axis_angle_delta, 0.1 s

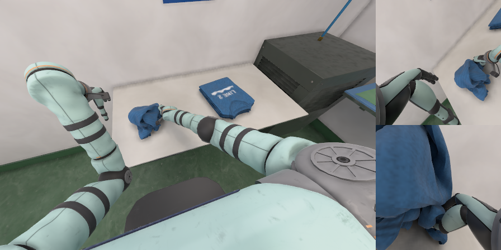R 641 -30 26, 25 4 -97, 95 18 26, 1, tips 13 28 105, 18 43 106, 4 42 106. L 473 166 326, 0 0 -100, -100 0 0, 81, tips 13 10 103, 18 -89 104, 3 -90 105. Base. Head -18 54. Camera 79 -22 677, 54 -18 -82, -31 -95 1

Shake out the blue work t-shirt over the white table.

right position: 0.0 0.0 0.1; gripper: 0.0; thumb: 0.7 4.4 -2.8; index: -0.5 -3.0 -2.0; middle: 0.1 -1.7 -1.1
left position: 0.0 0.0 0.0
base: 0.0 0.0 0.0
